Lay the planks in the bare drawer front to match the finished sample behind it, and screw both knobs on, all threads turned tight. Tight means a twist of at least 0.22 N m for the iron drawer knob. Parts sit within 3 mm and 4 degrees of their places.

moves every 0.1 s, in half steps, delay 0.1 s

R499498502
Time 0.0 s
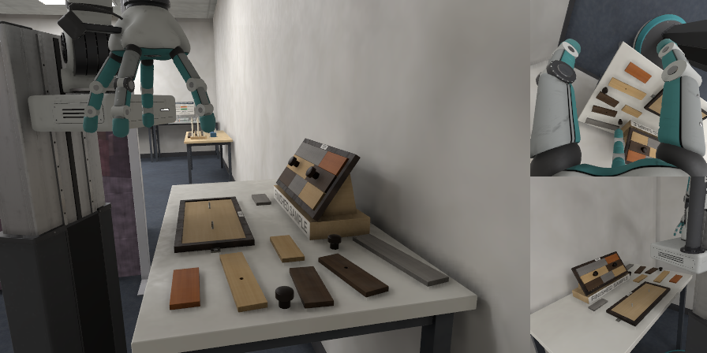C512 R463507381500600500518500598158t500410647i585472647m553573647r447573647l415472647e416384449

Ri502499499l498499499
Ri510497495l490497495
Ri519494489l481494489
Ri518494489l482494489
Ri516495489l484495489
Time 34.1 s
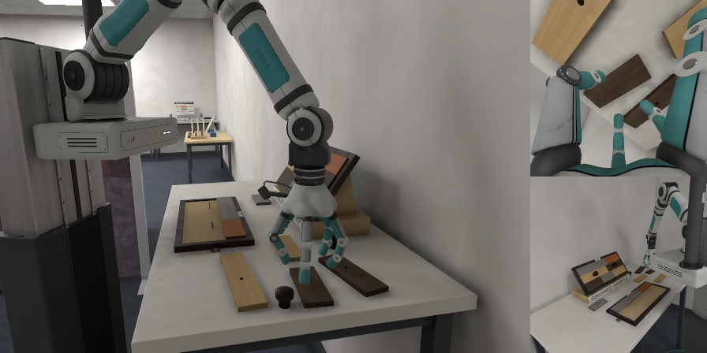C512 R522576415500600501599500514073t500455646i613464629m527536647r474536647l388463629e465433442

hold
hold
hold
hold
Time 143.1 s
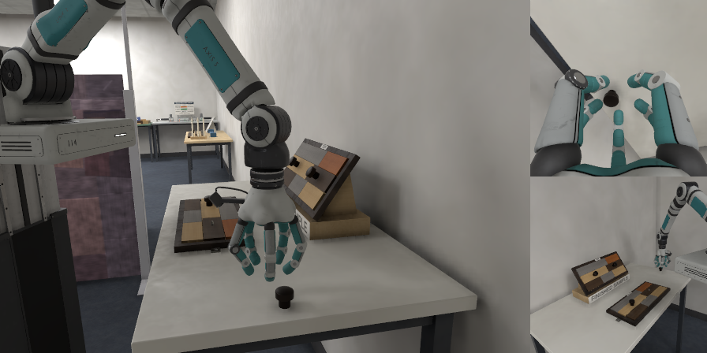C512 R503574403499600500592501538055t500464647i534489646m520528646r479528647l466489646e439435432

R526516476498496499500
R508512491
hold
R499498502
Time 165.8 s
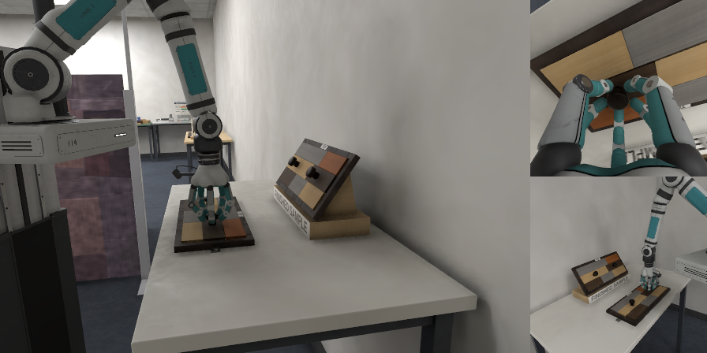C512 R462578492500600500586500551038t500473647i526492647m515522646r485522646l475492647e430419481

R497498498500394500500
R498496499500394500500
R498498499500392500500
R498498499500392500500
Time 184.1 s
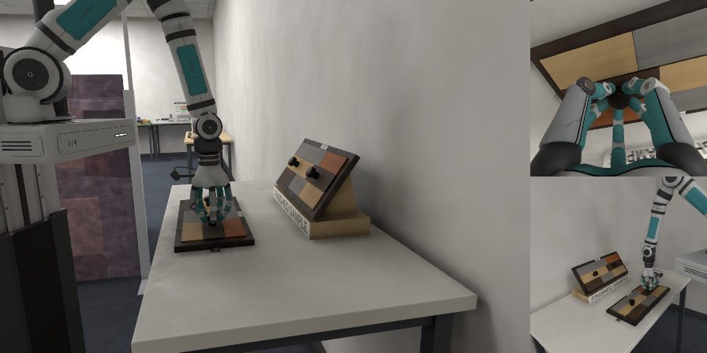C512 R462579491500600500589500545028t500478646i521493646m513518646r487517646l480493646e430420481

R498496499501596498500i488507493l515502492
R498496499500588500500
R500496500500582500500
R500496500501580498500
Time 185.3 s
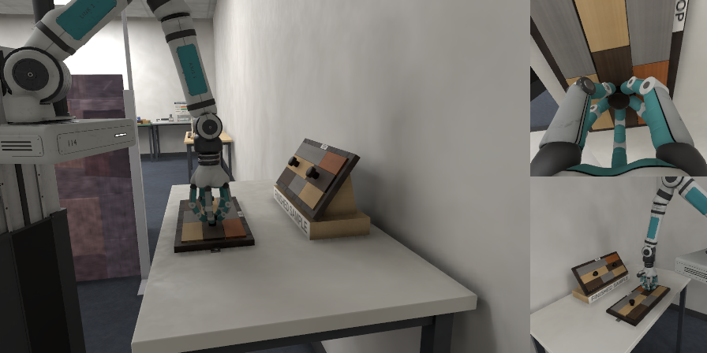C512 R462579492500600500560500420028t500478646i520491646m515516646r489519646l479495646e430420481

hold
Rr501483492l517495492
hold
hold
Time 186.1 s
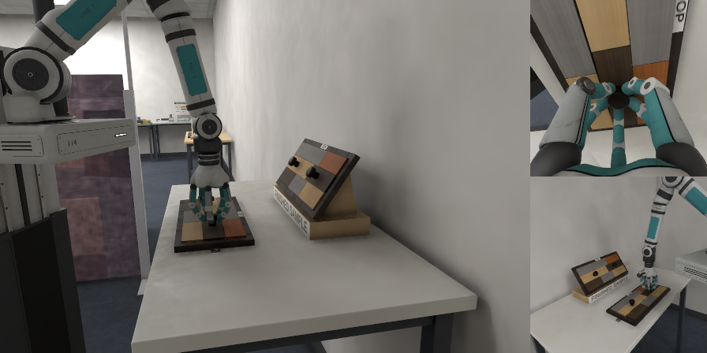C512 R462579491500600500561500421028t500478646i521493646m513517646r488518646l480493646e430420481

Ri501500500m500501500l499500500
R498498499m500501500r499500500
Rt500499499i501500499m500501499r499500499l500499499
Rt500498500i502500500m501502500r499501500l499499500
Rt500494500i506499500m503505500r496505500l495497500
Rt500491500i509497500m505508500r494508500l490496500
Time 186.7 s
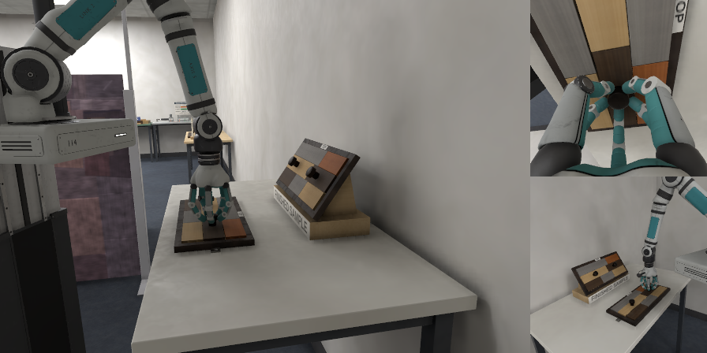C512 R462579492500600500561500421033t500476646i523492646m515519646r486520646l477493646e430420481

Rt500492500i508498500
Rl494498500
Ri503499501
Rr499500501
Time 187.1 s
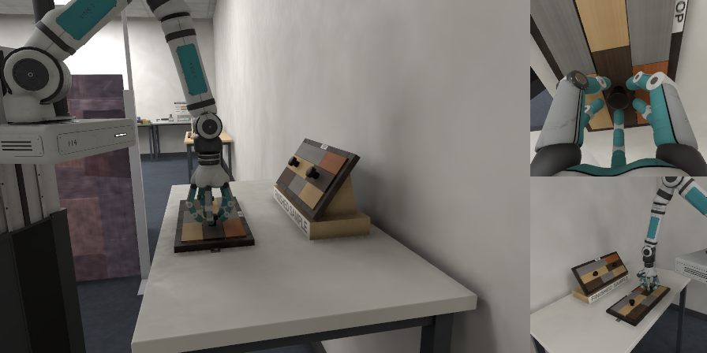C512 R462579492500600500561500421050t500467646i531490646m519526646r481527646l468489646e430420481

hold
hold
R497480498t500498500i502499500m502502500r499502500l498500500
R497456498
R497430498t500494501i505498500m504505501r497505500l495499501
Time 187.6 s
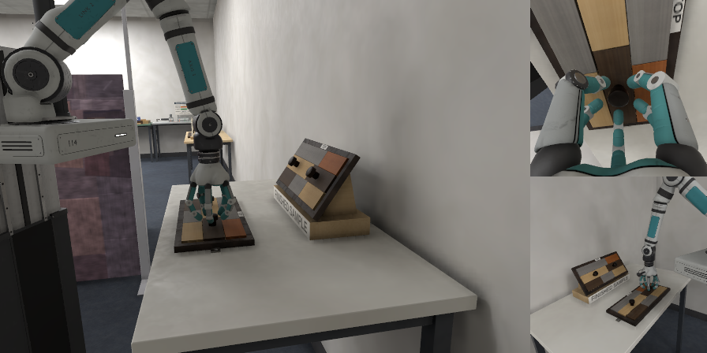C512 R462576492500600500561500421053t500465646i533489647m520528646r480528647l467489646e429418481

R497412498t500498501i502500500m501502501r499502500l498499501
R498406499t500496500i504499500m503504500r497503500l496498500
R498410499t500499500i501500500m501501500r499501500l499499500
R498430499t500496500i504499500m502504500r497503500l496499500
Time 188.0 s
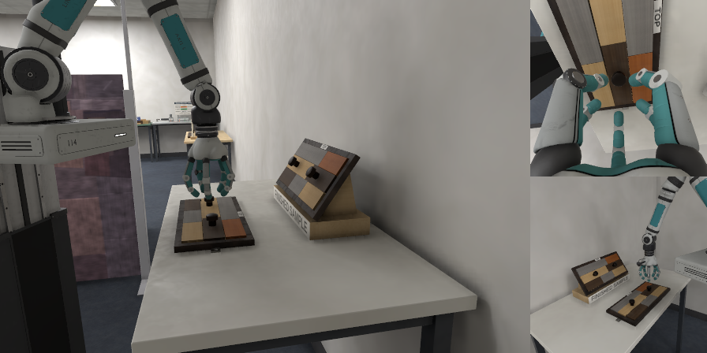C512 R462558491500600500561500421062t500461647i537488647m523531647r477531647l463488647e415408476

R498452499t500494500i506498500m503505500r496505500l494498500
R499476497
hold
hold
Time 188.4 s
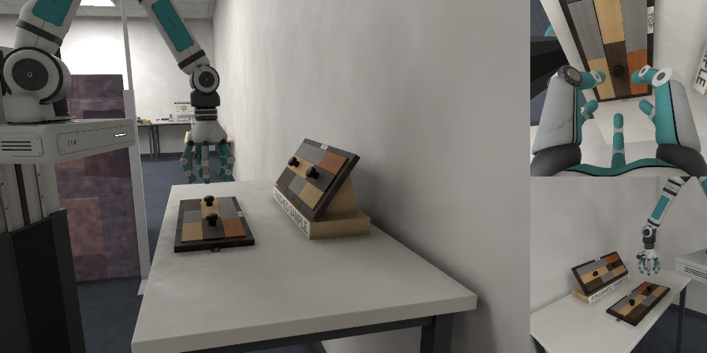C512 R462549491500600500561500421073t500455647i542486647m526536647r474536647l458486647e406403473

hold
hold
hold
hold
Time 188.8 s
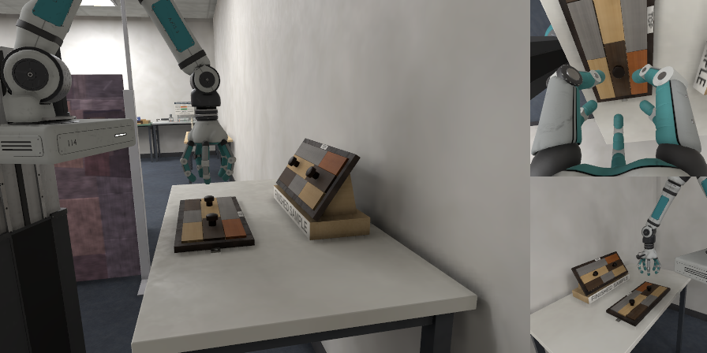C512 R462549491500600500561500421075t500455647i543486647m526537647r473537647l457486647e406403473

hold
hold
hold
hold
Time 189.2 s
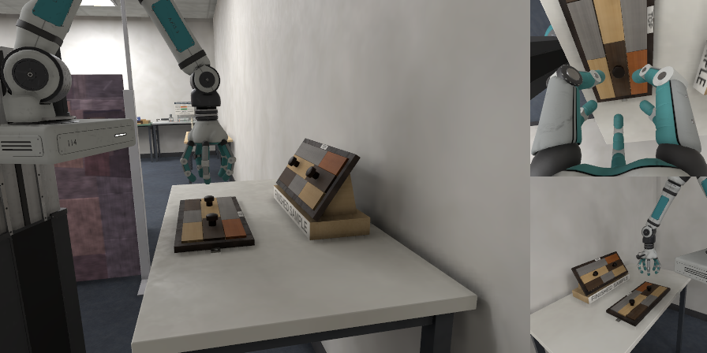C512 R462549491500600500561500421075t500455647i543486647m526537647r473537647l457486647e406403473

done
